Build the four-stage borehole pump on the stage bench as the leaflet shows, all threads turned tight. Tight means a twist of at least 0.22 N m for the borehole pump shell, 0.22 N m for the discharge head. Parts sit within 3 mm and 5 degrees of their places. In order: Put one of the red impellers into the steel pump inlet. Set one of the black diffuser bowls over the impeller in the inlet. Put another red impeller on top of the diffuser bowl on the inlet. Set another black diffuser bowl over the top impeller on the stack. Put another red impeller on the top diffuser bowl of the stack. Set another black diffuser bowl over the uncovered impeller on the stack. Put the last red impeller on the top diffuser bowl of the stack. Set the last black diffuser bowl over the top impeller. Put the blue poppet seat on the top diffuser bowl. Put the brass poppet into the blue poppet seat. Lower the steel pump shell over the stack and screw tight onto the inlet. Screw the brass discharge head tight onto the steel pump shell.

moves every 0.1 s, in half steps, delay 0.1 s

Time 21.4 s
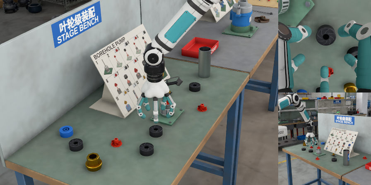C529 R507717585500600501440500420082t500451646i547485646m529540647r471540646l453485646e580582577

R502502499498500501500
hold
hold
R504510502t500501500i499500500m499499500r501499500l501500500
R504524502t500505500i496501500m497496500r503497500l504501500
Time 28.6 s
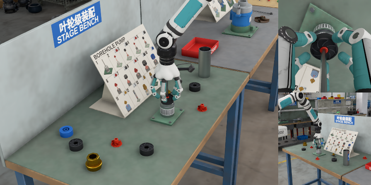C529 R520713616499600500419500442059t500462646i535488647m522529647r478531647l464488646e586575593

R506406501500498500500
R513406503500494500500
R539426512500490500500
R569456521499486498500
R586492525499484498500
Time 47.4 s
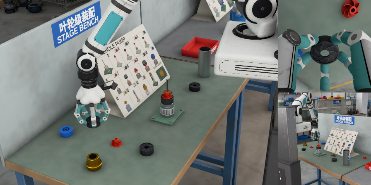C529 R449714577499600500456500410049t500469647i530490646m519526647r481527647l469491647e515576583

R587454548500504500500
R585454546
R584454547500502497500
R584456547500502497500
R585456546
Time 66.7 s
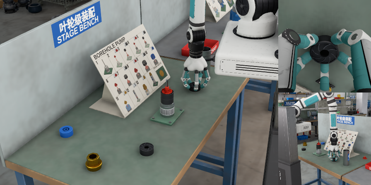C529 R555733673499600500441500419048t500468647i530490646m519526646r481526647l469490646e562571661

R492438481500504500500
R481420464500506500500
R469420447500506500500
R461426434500506500500
R458430428500508500500
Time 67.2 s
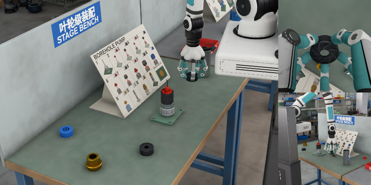C529 R550715664499600500437500422048t500468647i530490646m519526646r481526647l469490646e562555649

R457430429500508500500
R458430431498506501500
R457432429498506501500
R456438425497508500500i487504494
R453444422497508500500
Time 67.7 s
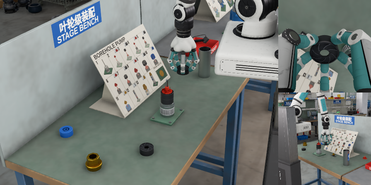C529 R538696644499600501432500426048t500468647i530490646m519526646r481526647l469490646e561538625

R449454420498508501500
R448466416498508501500
R450478422498506501500
R455486431498504501500
R468494449
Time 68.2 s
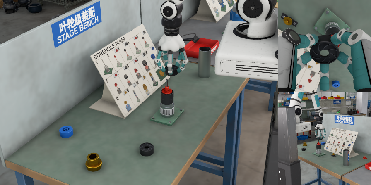C529 R524687622499600501428500431048t500468647i530490646m519526646r481526647l469490646e563531606

R477498467
R490500485
hold
hold
hold
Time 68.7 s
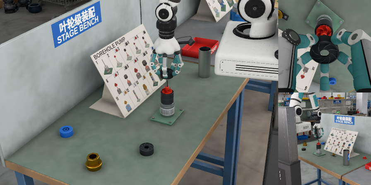C529 R520686616499600501427500431048t500468647i530490646m519526646r481526647l469490646e561531602

Rt500512495i488504495m491485493
R503500503
hold
R503498503
hold
hold
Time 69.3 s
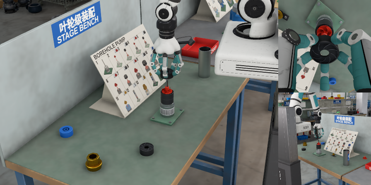C529 R520687616499600500427499431048t500468646i530490646m519526646r481526647l469490646e561531602

hold
R501516502500502500500
R501536502
R501552502
R501558502
R501552502
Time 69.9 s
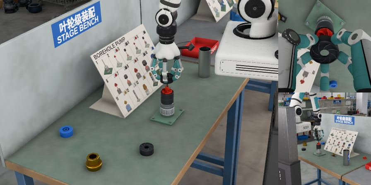C529 R520694616499600500427500432048t500468646i530490646m519526646r481526647l469490646e553536605

R503538500
R503528500
R503522500
R503512500i488505496m490486493l516504494
hold
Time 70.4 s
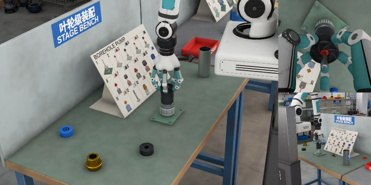C529 R520705616499600500427500432048t500468646i530490646m519526646r481526647l470490646e543543609

hold
Rt500506498i494502498m495493497r505493497l508502497
R501500502t500500501i499500500m500499500r500499500l500501500
Rt500499500i501500500m500501500r500501500l499500500
Rm500501500r500501500
Rt500500499m500501500r499501500l499500500
R504496502t500499500i501500500m501501500
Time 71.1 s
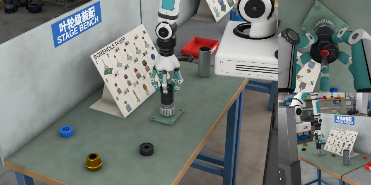C529 R519705616499600500427500432052t500466647i533489647m520527647r481528647l468490646e543543609

R504480502t500495500i504498500m503504500r497504500l495498500
R504460502t500493500i508497500m504505500r496505500l494498500
R505434509i506498500m503504500
R508420522500498500500i503499500
R518440556
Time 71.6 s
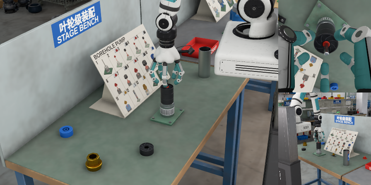C529 R520694618499600500427499432064t500460647i539487647m524532647r477533647l462488647e551537606

R522472589499496498500
R523496606
R527506608500496500500
R526510606503496500500
R527512605502496499500
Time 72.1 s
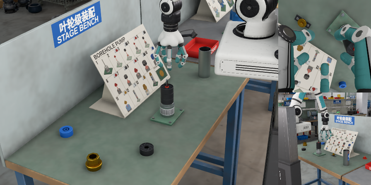C529 R526689642499600499429499429065t500459647i539487647m524533647r476533647l462487647e561534615

R527516605502496499500
R526520603503496500500
R526520603503496500500
R526520603500496500500
R525520602500496500500
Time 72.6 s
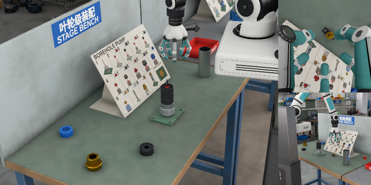C529 R533694671499600500432499427065t500459647i539487647m524533647r476533647l462487647e563541631

R525520602502496499500
R520518603503496500500
R515518602503496500500
R508518603502496499500
R499518602502496499500
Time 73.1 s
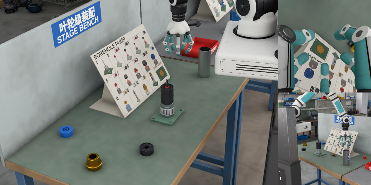C529 R538700700499600500435499424065t500459647i539487647m524533647r476533647l462487647e565552648

R488516601501496502500
R478514599501496502500
R463514593503496500500
R449512589503496500500
R440512584503496500500
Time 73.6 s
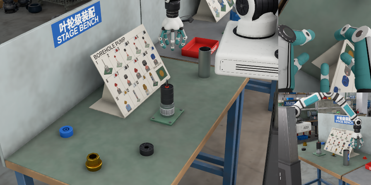C529 R531704728499600500438499421065t500459647i539487647m524533647r476533647l462487647e563569661

R439514577501496502500
R449530561501496502500
R463546544
R481544524503498500500
R494532508
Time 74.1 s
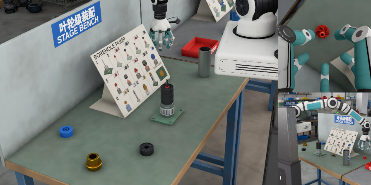C529 R517714745500600499441499420065t500459647i539487647m524533647r476533647l462487647e557594668

R498516501
hold
hold
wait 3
R501496494
R501494494
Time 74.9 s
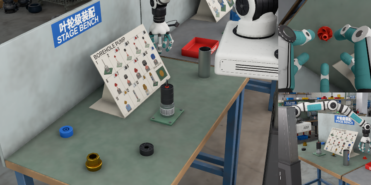C529 R517717746499600500441500419065t500459647i539487647m524533647r476533647l462487647e557600669

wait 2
R502498496
hold
R500504497t500503500i497501500m497497500r502497500l503501500
R500516497t500505500i495502500m496496500r503495500l505502500
R500528497t500505500i495502500m496496500
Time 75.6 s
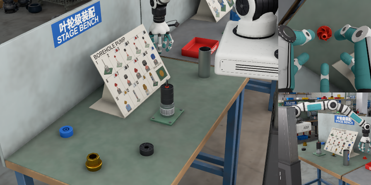C529 R517717745499600500441500419064t500460647i539487647m524532647r477533647l462488647e556600669

R502540499t500505500i495502500m497495500r503495500l505502500
R502546499t500505500i495502500m497495500r503495500l505501500
R500546497t500505500i495502500m497495500r504495500l505501500
R500538497t500505500i495502500m496495500r504495500l505501500
R502528496t500505500i495502500m496495500r504495500l505502500
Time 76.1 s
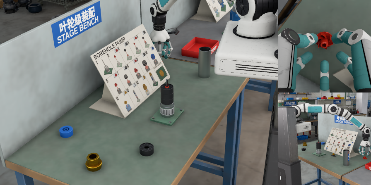C529 R517728746500600500441500419047t500468647i531490647m518525647r481525647l470490647e556610669

R503518497t500505500i495501500m496495500r504495500l505502500
R502506499t500505500i495501500m496495500r504495500l505502500
Rt500505500i495502500m496495500r504495500l505502500
Rt500505500i495502500m496495500r504495500l505502500
Rt500505500i495502500m496495499r504495499l505502500
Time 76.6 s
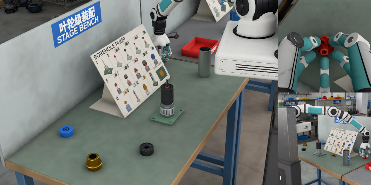C529 R517733746499600500441500419030t500476647i524492647m513518647r487518647l476492647e556614669

Rt500505500i494502500m496495499r504494499l505502500
Rt500505500i494502500m497495500l505502500
Rt500505500i494502500m497496500r503496500l505502500
Rt500505500i494502500m497495500r503496500l506502500
Rt500505500i494502500m497495500r503496500l506501500
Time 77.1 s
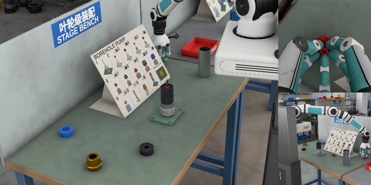C529 R517733745499600500441500419014t500483647i517495647m508512647r492512647l483495647e556614669

Rt500500499i494502499m500499499r500500499l506502499
Rt500505497i494502496m496494496r504495496l506502496
Rt500509495i489503493m492489492r507490493l511503493
Rt500513493i484505489m489485489r510485490l516505489
Rr510486490
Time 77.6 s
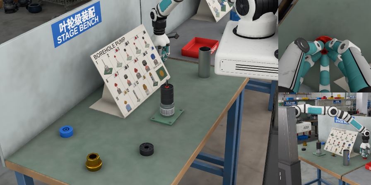C529 R517733745499600500441500419011t500485647i513496647m507510647r493511647l486496647e556614669

hold
Rt500511494m490487490r509487491
hold
hold
R500480497
R503460495
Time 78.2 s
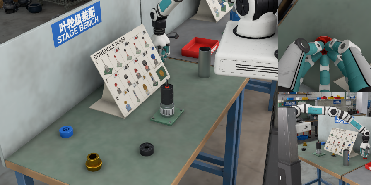C529 R517733745499600500441500419010t500485647i513496647m507509647r493510646l487496647e556614669

R516440482500498500500
R532432463500496500500
R543436446500494500500
R550448432
R551456424499496498500
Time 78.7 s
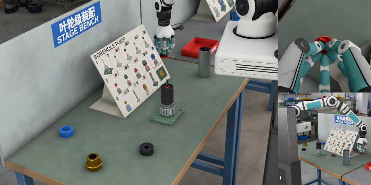C529 R524718736499600501444500417010t500485647i513496647m507509647r493510646l487496647e558591668

R549456418499494498500
R541456411497494500500
R534458409498494501500
R526460406500494500500
R519462404499494498500
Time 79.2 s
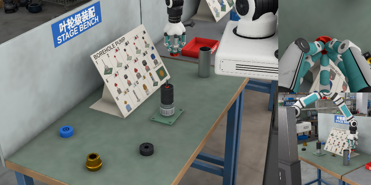C529 R535706714499600501448500415010t500485647i513496647m507509647r493510646l487496647e563565658

R512464402499494498500
R503466401
R496468402499496498500m489487490l515504491
R491472401497494500500
R483474402498494501500
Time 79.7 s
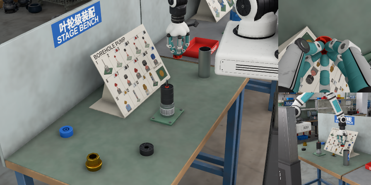C529 R536697687500600501452501412010t500485647i513496647m507510647r493510646l487496647e564548643

R481474402500494500500
R478474401500494500500
R478474401497494500500
R479474403497494500500
R479476403498496501500
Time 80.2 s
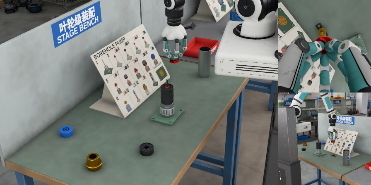C529 R530690659500600501457500410010t500485647i513496647m507510647r493510646l487496647e563538627

R481480402498496501500
R481482402498494501500
R478484401500494500500
R478488401500494500500
R481492412
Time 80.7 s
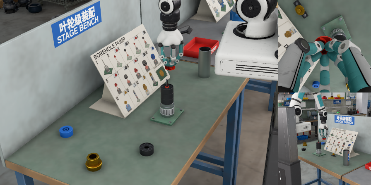C529 R524686632500600501462501408010t500485647i513496647m507510647r493510646l487496647e563532611

R483496423497496500500
R487498443
R492498465
R497498484
hold
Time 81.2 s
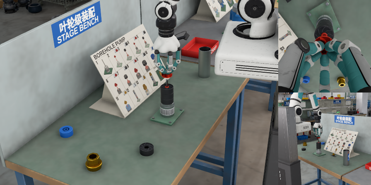C529 R520685616500600501464501407010t500485647i513496647m507510647r493510646l487496647e562531602

R501500502498500501500
hold
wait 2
R503498500
R504498502
R504500505
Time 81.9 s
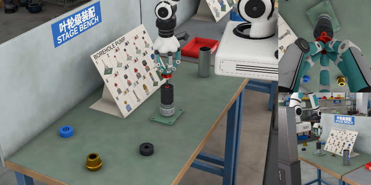C529 R520685615499600500464500407010t500485647i513496647m507510647r493510646l487496647e562531602

R503500503
hold
Ri485504491m488488490r508487491l516505490
hold
R503504500
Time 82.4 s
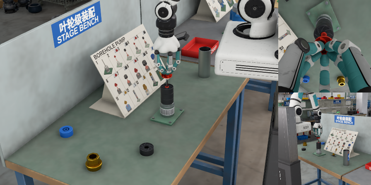C529 R520685616499600500464500407010t500485647i513496647m507510647r493510646l487496647e562531602

R504514502
R503520503500502500500
R501524502
R501526502
R501532502
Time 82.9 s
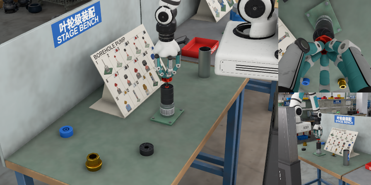C529 R520690616500600500463500407010t500485647i513496647m506510647r493510647l487496647e558533603

R503534500
R503528500
R503518500
R503508500
hold
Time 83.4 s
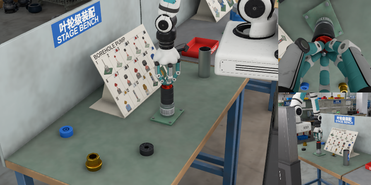C529 R520697616500600500463500407010t500485647i513496647m506510647r493510646l487496647e550538606

hold
Rt500506497i492502496m494493495r505493496l509503495
R503498500t500501500i499500500m499499500r501499500l501500500
Rt500499500i501500500m500501500r500501500l499500500
Rm500501500
Rt500499499i501500499m500501499r499501499l500500499
R503496500m501501499l499500499
R503482500t500496499i504499499m503504499r497503499l496499499
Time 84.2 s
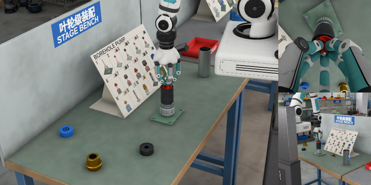C529 R520697616499600500463500407014t500483647i515496647m508511647r492511647l485495647e550538606

R501466494500502500500t500491500i508497500m506508500r495507500l492497500
R493458472500506500500t500489500i510496500m508510500r493510500l490496500
R482460447500508500500t500489500i511496500m508510500r493511500l490496500
R474478425500508500500t500490500i511496500m508510500r493510500l490496500
R470500413500510500500t500490500i512496500m507510500r493510500l489496500
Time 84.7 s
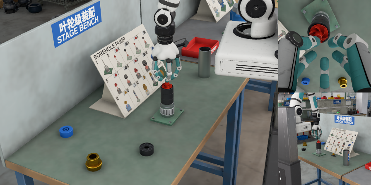C529 R518689610500600500460500408036t500472646i524492646m515520646r485520646l476492646e557533600

R470518411498510501500t500489500i512496500m507510500r493510500l488496500
R468528412498510501500t500489500i512496500m507510500r493510500l488496500
R469538416498510501500t500489500i511496500m507510500r493510500l488497500
R472548422498510501500t500491500i510497500m506508500r494509500l490497500
R474554425497510500500t500495500
